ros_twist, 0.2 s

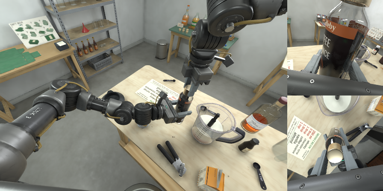R 483 -141 342, -1 0 -100, -98 -22 1, 34. L 487 -157 219, 36 -92 -17, -93 -37 1, 56. Base. Head 5 49. Camera 129 7 693, 66 6 -75, 9 -100 0

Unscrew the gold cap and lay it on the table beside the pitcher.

right_twist: {linear: {x: 0.001, y: 0.000, z: 0.005}, angular: {x: 0.01, y: 0.02, z: 1.83}}
right_gripper: {position: 0.027}
left_twist: {linear: {x: 0.000, y: 0.000, z: 0.000}, angular: {x: 0.00, y: 0.00, z: 0.00}}
left_gripper: {position: 0.048}
cmd_vel: {linear: {x: 0.000, y: 0.000}, angular: {z: 0.00}}
head: {pan: 0.00, tilt: 0.00}
